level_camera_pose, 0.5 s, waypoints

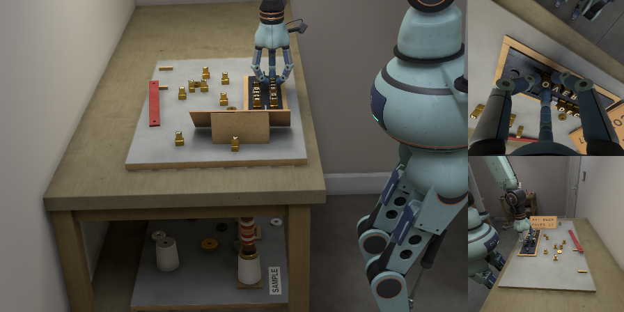R 69 666 1594, -1 100 0, -3 0 -100, 22, tips 0 -19 147, 16 9 147, -17 9 146. Base. Camera 722, -2 49 87, 100 4 0
R517667648499600500497500400022t500500500i500500500m500500500 B500500500

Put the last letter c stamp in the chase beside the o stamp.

R517664648499600500497500400021
